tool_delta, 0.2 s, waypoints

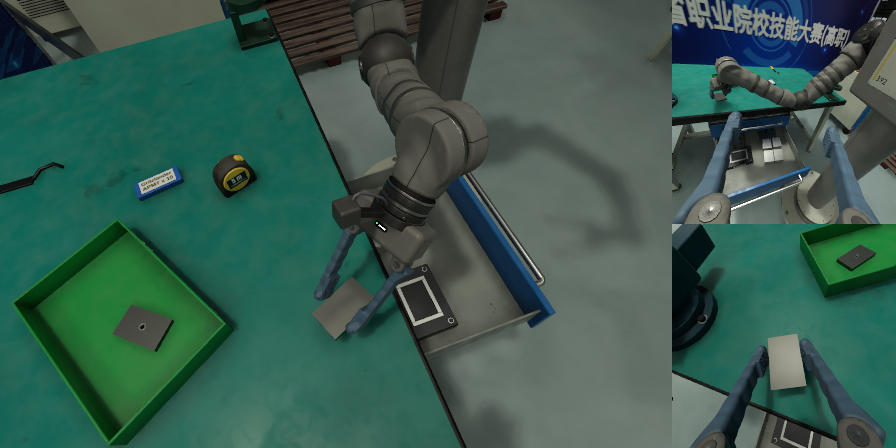R -33 487 162, -49 73 -47, -68 2 73, 48. L 421 255 464, -95 30 9, 10 0 100, 124. Camera 1351, -7 85 51, 100 8 0

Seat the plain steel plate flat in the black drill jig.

R485495478516499483490 L500500500
